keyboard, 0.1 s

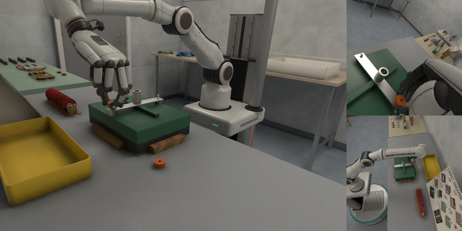R -171 207 649, -1 100 -2, 88 0 -48, 19, tips 22 45 176, 34 88 178, 9 84 178, -14 61 80, -31 59 72. Camera 1145, 1 35 93, 100 -4 0

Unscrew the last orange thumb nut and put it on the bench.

> d1 r2 x15
